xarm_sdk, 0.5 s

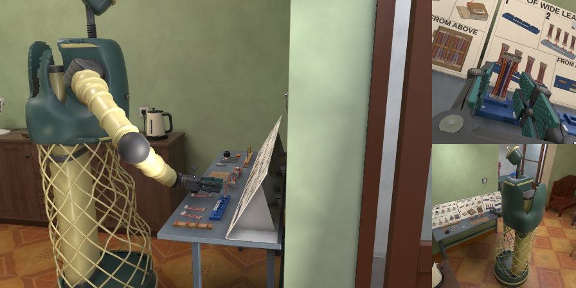R 659 -204 76, 98 -16 -8, -16 -99 1, 42. Base. Camera 745 -1822 675, -5 97 -24, 100 5 -2
arm.set_servo_cartesian([658.8, -203.8, 75.8, 170.3, -85.6, 0.6])
arm.set_gripper_position(321)
base.move(0.0, 0.0, 0.0)

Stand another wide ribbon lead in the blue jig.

arm.set_servo_cartesian([622.2, -183.2, 79.5, 174.5, -51.5, -2.6])
